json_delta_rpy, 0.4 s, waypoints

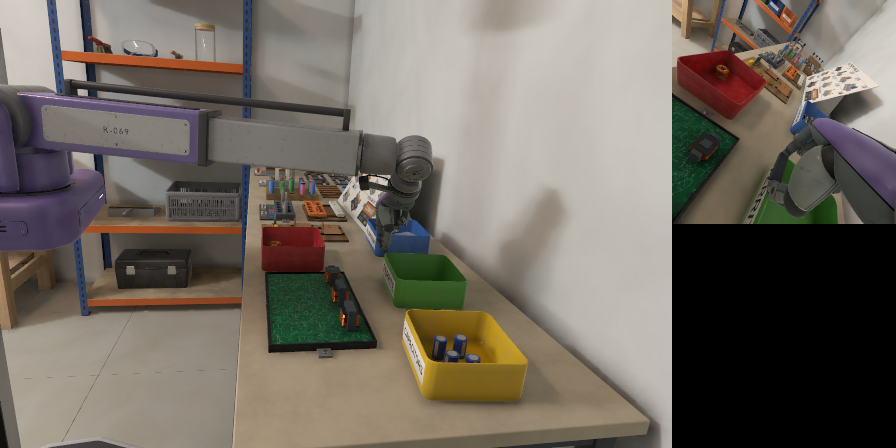R 747 -109 109, 0 0 -100, 18 98 0, 14, tips 15 24 122, 15 74 123, 7 32 71, -8 28 65, -17 31 57. Base. Camera 372 -958 417, 28 92 -28, 96 -28 6

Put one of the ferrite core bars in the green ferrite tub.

{"arm": {"position": {"x": 44.9, "y": -4.9, "z": -63.2}, "rotation": {"roll": 0.3, "pitch": -0.2, "yaw": -1.9}, "grip": 0.00, "thumb": {"thumb_x": 5.8, "thumb_y": 43.4, "thumb_z": -22.9}, "index": {"index_x": 7.5, "index_y": -48.2, "index_z": -19.6}, "middle": {"middle_x": 0.0, "middle_y": 0.5, "middle_z": -1.1}, "ring": {"ring_x": 0.0, "ring_y": 0.5, "ring_z": -2.0}, "little": {"little_x": 0.7, "little_y": -1.0, "little_z": 2.0}}, "base": {"forward": 0.0, "left": 0.1, "turn_left": 0.0}}
